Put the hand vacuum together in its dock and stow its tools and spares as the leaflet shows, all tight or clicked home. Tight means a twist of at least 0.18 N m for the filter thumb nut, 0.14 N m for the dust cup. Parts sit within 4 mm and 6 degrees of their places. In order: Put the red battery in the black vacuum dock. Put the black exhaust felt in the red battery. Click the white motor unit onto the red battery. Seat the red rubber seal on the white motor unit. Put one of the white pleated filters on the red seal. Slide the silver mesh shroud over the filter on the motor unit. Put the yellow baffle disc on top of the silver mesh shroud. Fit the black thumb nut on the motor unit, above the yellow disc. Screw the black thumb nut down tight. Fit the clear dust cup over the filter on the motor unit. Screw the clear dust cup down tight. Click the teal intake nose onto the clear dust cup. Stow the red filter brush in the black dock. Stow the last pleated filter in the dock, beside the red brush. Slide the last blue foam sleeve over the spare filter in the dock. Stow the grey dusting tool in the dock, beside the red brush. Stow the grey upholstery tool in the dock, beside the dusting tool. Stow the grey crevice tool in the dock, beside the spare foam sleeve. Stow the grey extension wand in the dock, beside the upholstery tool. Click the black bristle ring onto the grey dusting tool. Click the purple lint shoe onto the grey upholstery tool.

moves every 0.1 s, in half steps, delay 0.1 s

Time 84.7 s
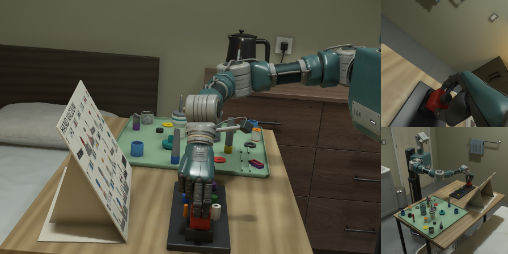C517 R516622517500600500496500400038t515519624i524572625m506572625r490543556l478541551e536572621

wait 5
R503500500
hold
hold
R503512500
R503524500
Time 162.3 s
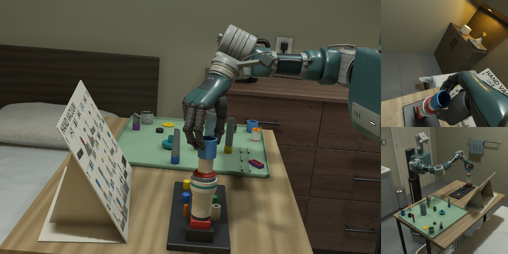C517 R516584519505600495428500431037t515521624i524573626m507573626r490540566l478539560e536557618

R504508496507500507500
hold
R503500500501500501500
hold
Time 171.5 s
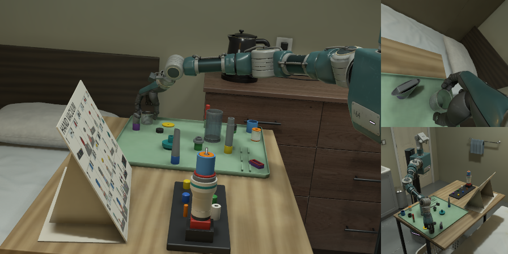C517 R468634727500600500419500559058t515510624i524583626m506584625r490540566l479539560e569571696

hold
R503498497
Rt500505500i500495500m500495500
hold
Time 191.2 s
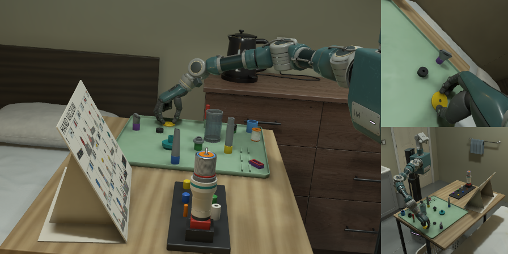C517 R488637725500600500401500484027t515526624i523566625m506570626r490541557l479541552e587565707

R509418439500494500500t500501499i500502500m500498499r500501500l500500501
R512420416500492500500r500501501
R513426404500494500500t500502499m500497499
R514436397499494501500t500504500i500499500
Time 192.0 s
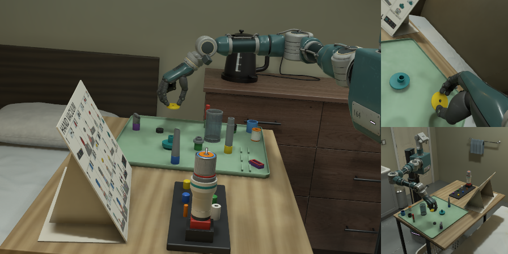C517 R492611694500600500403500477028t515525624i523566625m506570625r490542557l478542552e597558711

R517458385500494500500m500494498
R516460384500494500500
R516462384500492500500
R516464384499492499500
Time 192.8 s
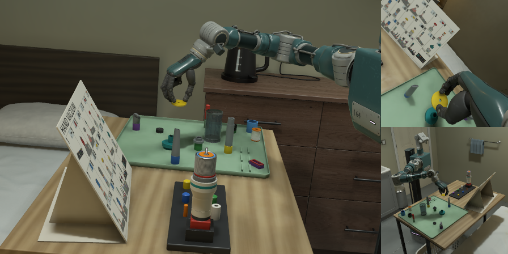C517 R498596648500600500405500468026t516526623i523565625m506571626r490543556l478542551e585561706

R517470382499492499500
R517474382499494499500t500503500i500501500m500495499
R517474380497494500500t500504499m500495498
R517474380499494501500t500501500i500503500m500497499
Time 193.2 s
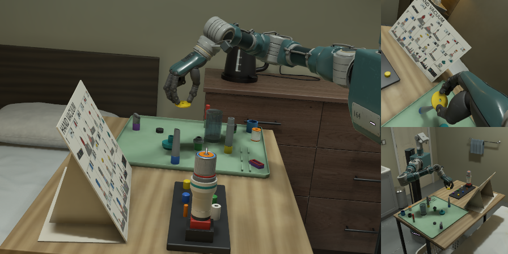C517 R501590625501600500407501463027t516526624i523565625m506571626r490543556l478542551e572561699

R518474381500492500500t500501500r500499501l501500501
R518476381500492500500t500501500r500499502l501499502
R518478381500492500500r500499502
R517480380500494500500r500500502e434488416
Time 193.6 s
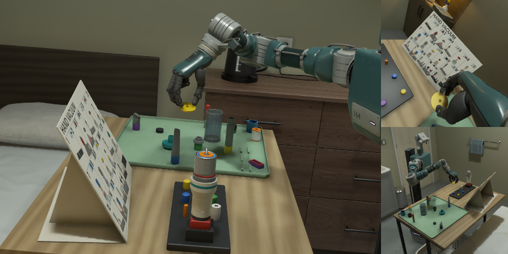C517 R505585599500600500409500458029t515525624i523568625m506569625r490542557l479541552e553561681

R518480381500494500500l500500501e440482410
R518478381499494501500r500500501
R518480381499492501500
R517484380500494500500
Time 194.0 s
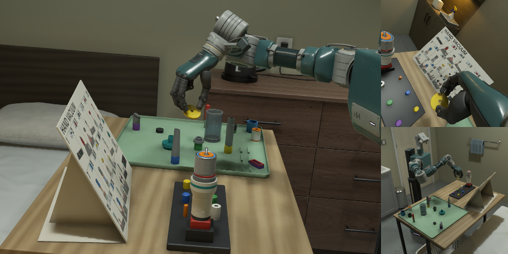C517 R507581578500600500411500455029t515525624i523568625m506569625r490542559l478541553e544558668

R517484380500494500500
R517486380500494500500
R518488381499492501500e480480397
R518490381499492501500
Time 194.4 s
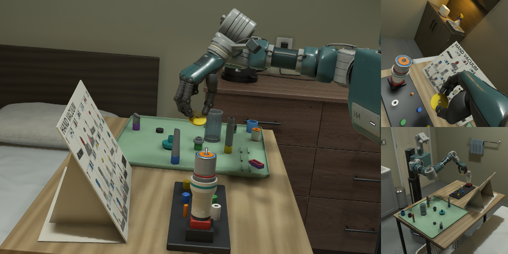C517 R511578551501600500413501450029t515525624i523568625m506569625r490542559l478541554e536555641

R518490381499494501500
R518498384500494500500t500503499i500499500m500497499
R518502389499494501500t500505499i500498500r500500499l500500499
R515512414499494501500t500506499m500496499r500501498l500501498
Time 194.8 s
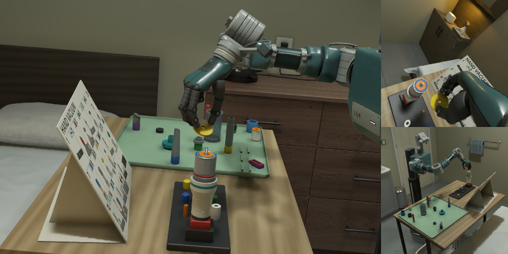C517 R513577531501600500415501447029t515525624i523568625m506569625r490542559l478541554e535552624

R511516440t500507499i500498500
R505512469t500508498m500495498r499501498
Rt500504499i500501500m500496499
Rt500501500i500502500m500497499
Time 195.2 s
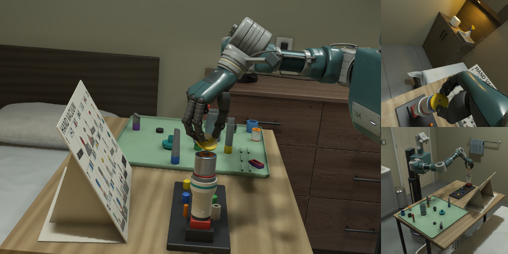C517 R515579517500600500417500444027t515526624i523565625m506570626r490543557l478542552e537553612

Rr500499501l501499501
Rr500499502l501499502
R503500500
hold
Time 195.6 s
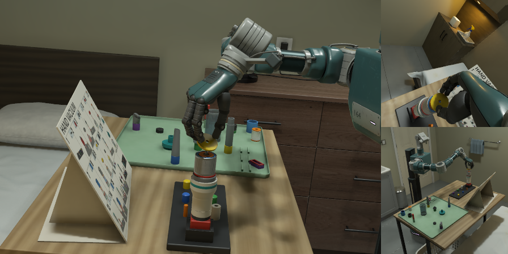C517 R515579517500600500417500445028t515525624i523567625m506569625r490542558l478541553e537553613

R504502501r500500501
hold
hold
R503500500
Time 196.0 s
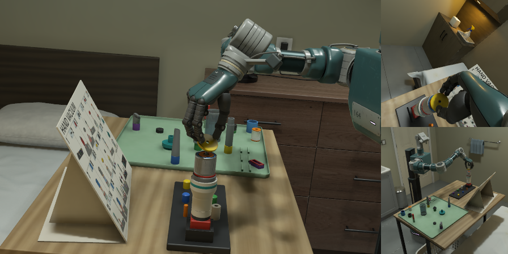C517 R516580518500600500417500445028t515525624i523567625m506569625r490542559l478541554e537553613

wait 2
R500508500499500493500
R499514499497500486500e500506503
R497514500e499508504
R497508500499500496500
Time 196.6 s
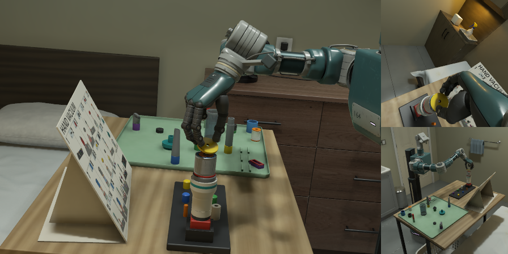C517 R515582518507600498417505445028t515525624i523567625m506569625r490542559l478541554e536554613

R500504500
R500510500
R499504499
R500504500
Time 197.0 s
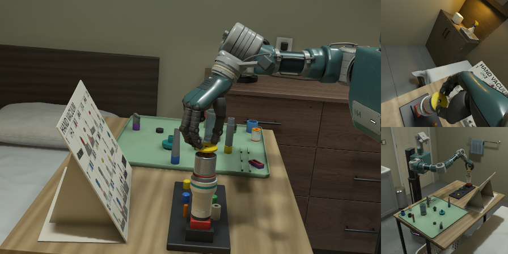C517 R514583518507600498417505444028t515525624i523567625m506569625r490542559l478541554e536555614

hold
R504502499
R506502497
hold
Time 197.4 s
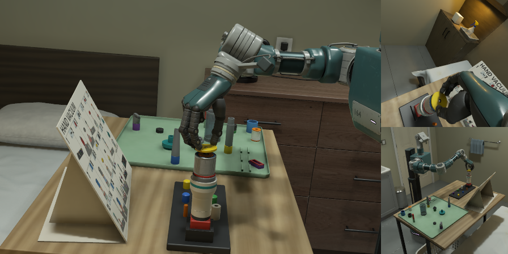C517 R514584518507600498417505444028t515525624i523567625m506569625r490542559l478541554e536556614

hold
hold
R503506500
R503512500
R503516500
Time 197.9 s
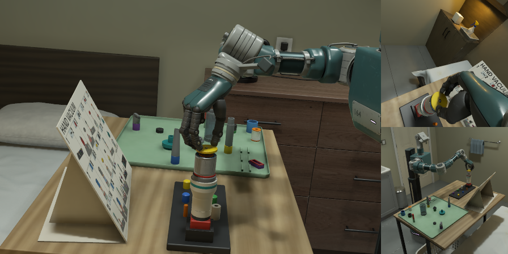C517 R515585518507600498417505444028t515525624i523567625m506569625r490542559l478541554e536556614

R501510499
hold
hold
Rt500504499r500500499
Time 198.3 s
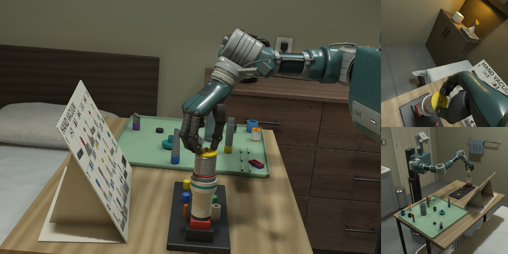C517 R515586518507600498417504444029t515524624i523567625m506569625r490542559l478541554e536557614

Rt500502499i500501500m500499500r500499500
Rt500497500i500506501m500505500r500499503l500500502
Rt500490500i500512500m500510500r500498504l500500503
R504502499t500488500i500512500m500512500r500500502l500500503
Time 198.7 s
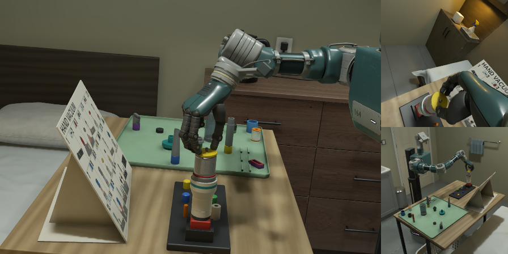C517 R515586518507600498417504444030t515524624i523569625m506569625r490541560l478541554e536557614

Rt500491500r500500502
Rr500500502l500500502
Rr500499503
Rr500500502
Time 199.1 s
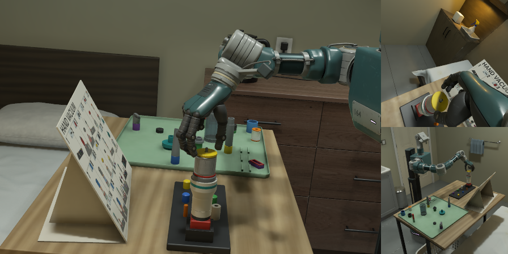C517 R515587518507600498417505444053t515513624i523581625m506581625r490540564l478540558e536557614

Rr500500502l501499501
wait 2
R503470508l500499501
R503444523
R501434557
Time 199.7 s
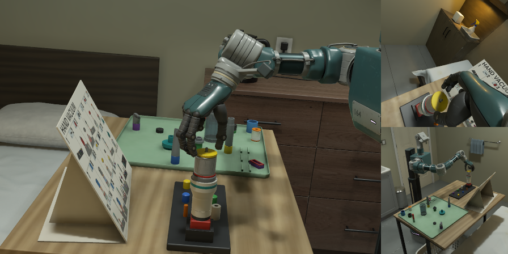C517 R515583519507600498417504444054t515512624i523581625m506581625r490540566l479539559e536555615

R497452589e494482578
R490472613501500501500e496494605
R487490619
R484504619
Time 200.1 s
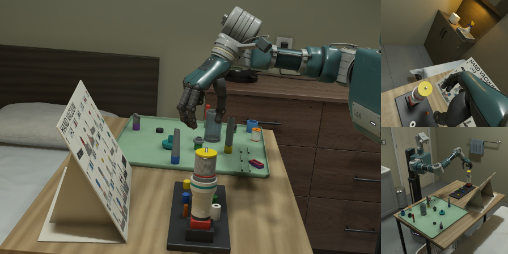C517 R513575537506600498417504444054t515512624i523581625m506581625r490540566l478539560e535553634

R484516616
R483520615501500501500
R483522615
R483524615e538518607
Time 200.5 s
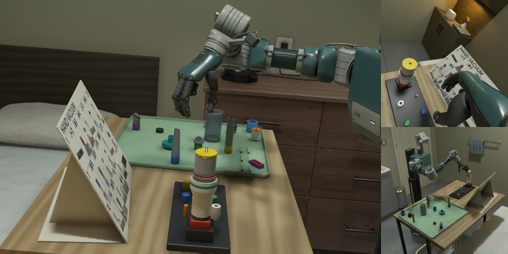C517 R509578560505600498417503444054t515512624i523581625m506581625r490540566l478539560e539559655

R482528613
R482530613501500501500
R482532613
R482532613501500501500
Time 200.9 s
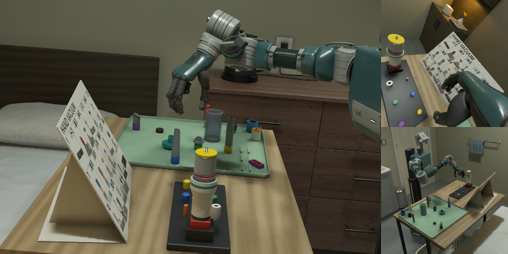C517 R506583581505600498417503444054t515512624i523581625m506581625r490540566l478539560e546561671

R483532612501500501500
R482534611
R482534611501500501500
R480538612501500501500
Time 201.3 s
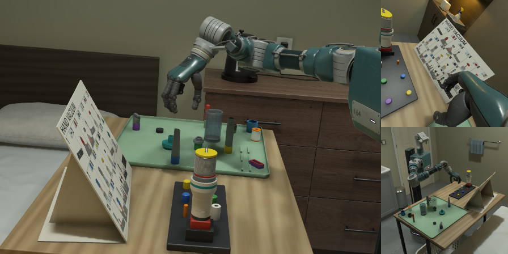C517 R501590606504600499417503444054t515512624i523581625m506581625r490540566l478539560e562565690

R482538611
R482540611501500501500
R482538611
R482540611501500501500
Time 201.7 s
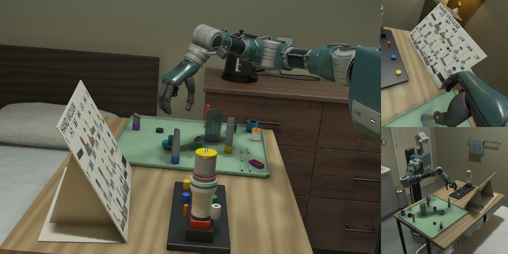C517 R497598628503600499417502444054t515512624i523581625m506581625r490540566l478539560e575565700

R482540611
R482542611501500501500
R482542611
R483542609
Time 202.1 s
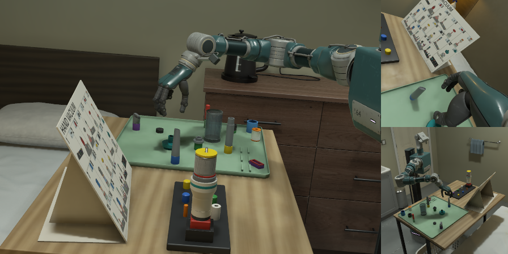C517 R492607651503600499417502444054t515512624i523581625m506581625r490540566l478539560e583563705

R481542608500500503500
R481544608
R481546608503502503500
R481546608
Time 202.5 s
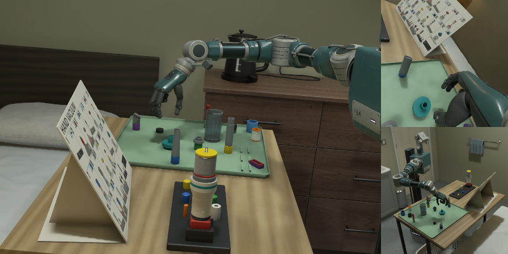C517 R488616673502600499417501444054t515512624i523581625m506581625r490540566l478539560e586564706

R483546606501500501500
R483548603
R486548595501500501500e467518485
R488540575e469516483
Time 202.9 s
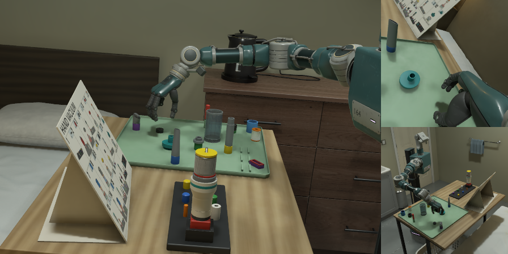C517 R484624692501600499417500444054t515512624i523581625m506581625r490540566l478539560e584566705

R492528554e474520483
R499516527e481516487
hold
R501498499
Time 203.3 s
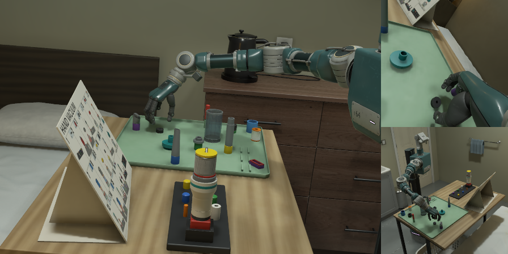C517 R482631704501600500417500444054t515512624i523581625m506581625r490540566l478539560e579569703

hold
hold
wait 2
R501496496
hold
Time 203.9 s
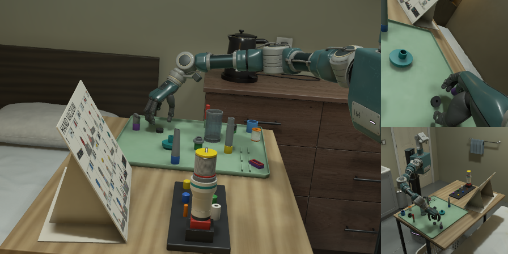C517 R481631704500600500417500444054t515512624i523581625m506581625r490540566l478539560e579569703

hold
hold
R503514497t500503500i500497500m500498500
R501528499t500505500i500495500m500496500
R501534499t500505500m500496500
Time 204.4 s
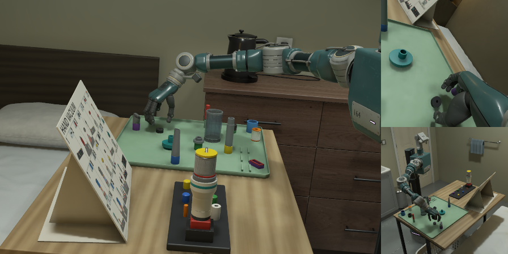C517 R481633704500600500417500444051t515514624i523579625m506580625r490540566l478539560e579569702

R503526500t499500500i500500501m500499500
R504518499t500507500i500497500m500497500r500500499l501500499
R504510499t500501500i500499500m500498500r500500499l501500500
R503504497t500506500i500496500m500497500l500500499
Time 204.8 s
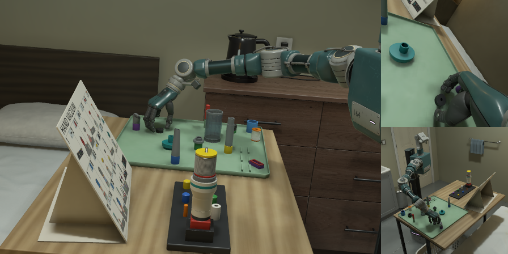C517 R481639704500600500417500444041t515520624i523575625m506576625r490540566l479539559e578572701

Rt500499500i501500500m500499500r500500501l500500501
hold
Ri500501500
hold
Rt500504500i499495500m500496500l500500499
Rt500505500i500495500r500500499
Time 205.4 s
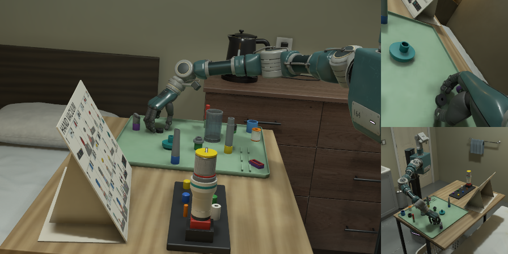C517 R481639704500600500417500444041t515519624i524575625m506575625r490540567l479539560e578572701

Ri500495500m500496500
Rt500504500i500495500m500496500
Rt500504500i500495500m500496500
Rt500504500i500495500m500496500
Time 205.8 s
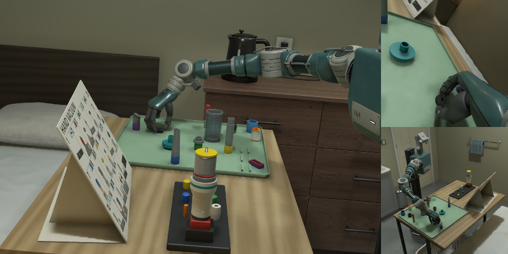C517 R481639704500600500417500444029t515525624i524568626m506569625r490540566l478539559e578572701

Rt500504500i500495500m500496500
Rt500504500i500494500m500496501
Rt500499500i500499500m500496501
Rm500495500
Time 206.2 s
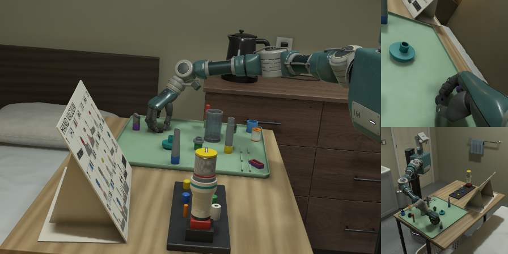C517 R481639704500600500417500444022t515527625i524564626m506565626r490540566l478539559e578572701

Rt500502499i500497499m500499499
Rt501511498i499493499m500498499r500500499
Rt501516496i499492498m500496498r500500497l501500497
hold
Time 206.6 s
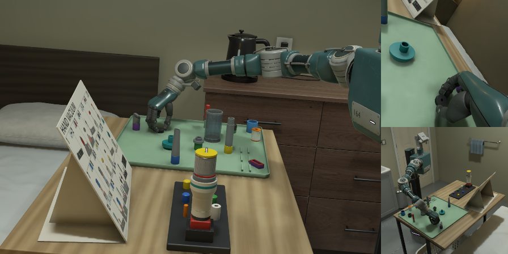C517 R481639704500600500417500444021t515527624i524563626m506563625r490540565l478539559e578572701

Ri499492498m500494498r500500497
Rr500500497l501501497
Rt502514497i498491497
Rr500500497
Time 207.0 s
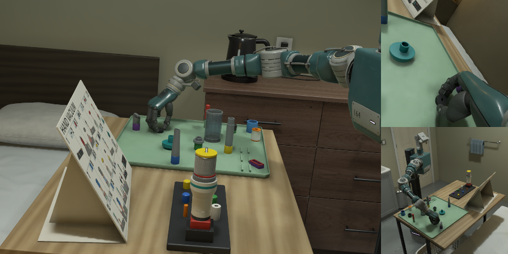C517 R481639704500600500417500444020t514528624i525563626m507563625r490540561l479539555e578572701

Rt503515496i498491497r500501497l500500498
R503494497l500500498
R504468493500492500500t503516495r500501498
R505438486500486500500i498490497r500501498l500501499
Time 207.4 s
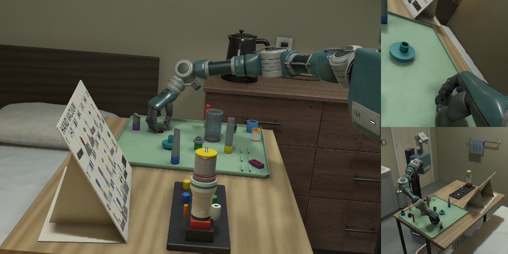C517 R481638704500600500417500444020t515528624i524563626m507562625r490541558l479540553e578572701

R507412467501480501500t503517495m499494497l500501499
R512404448500476500500m499493497r499501499
R516406429500474500500i498489496r499501499l500501499
R517414419500474500500t502518495
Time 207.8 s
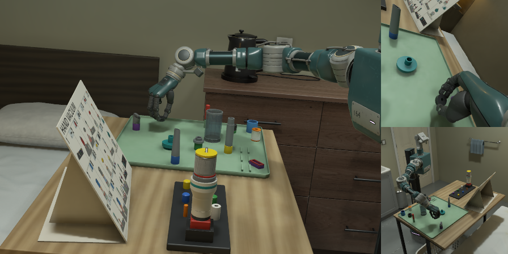C517 R483622696500600500426500433019t515528624i524563626m506562625r490542557l479541551e580567703

R517426408500474500500r500501499
R517434402499472499500
R519440398499472499500
R521444395499474499500e483492492
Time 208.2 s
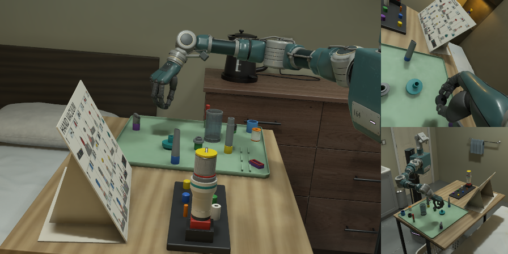C517 R486607679500600501440500420019t515528624i524563626m506562625r490542556l478542551e579565703

R521448392500474500500e480494489
R521452392499474501500e474494486
R521458389499474499500
R521460389499474499500
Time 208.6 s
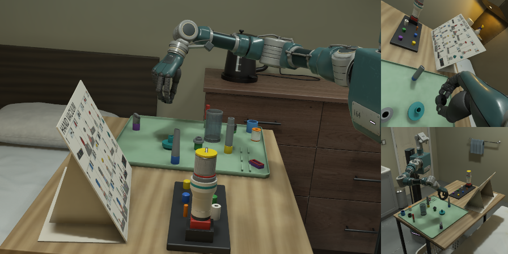C517 R489598660499600501453500412019t515528624i524563626m506562625r490543556l478542551e576564701

R523462388500474500500
R523464388500474500500
R523466385499474499500
R523470385499472499500e449494458
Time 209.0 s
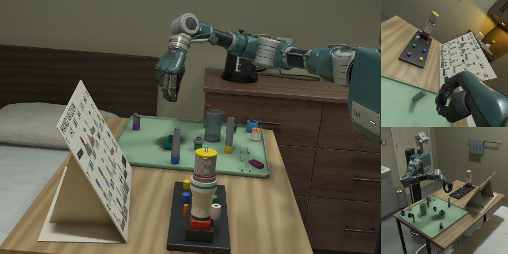C517 R494590636500600501472501404019t515528624i524563626m506562625r490543556l478542551e566564694

R523472385499472501500e453496457
R523472388499474501500e448494450
R523474385499474499500
R523476385500474500500
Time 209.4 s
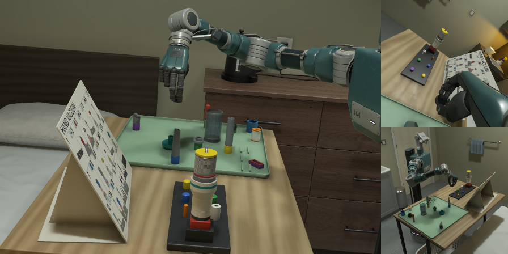C517 R498585613500600500490500400019t515528624i524563626m506562625r490543556l478542551e556563684

R524476384500474500500
R524478384499474501500
R524482384499474499500
R523482385500474500500e455490414
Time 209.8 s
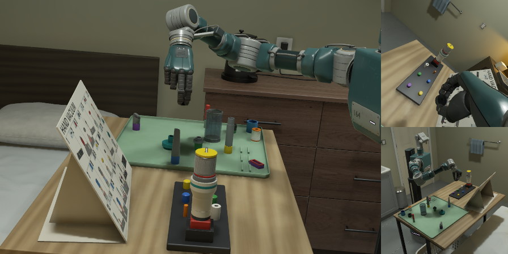C517 R502580590500600500509500400019t515528624i524563626m506562625r490543556l478542551e545562669

R523484385500474500500
R524484384499474501500
R524488384499474501500e468484401
R524488384499474501500e472480397
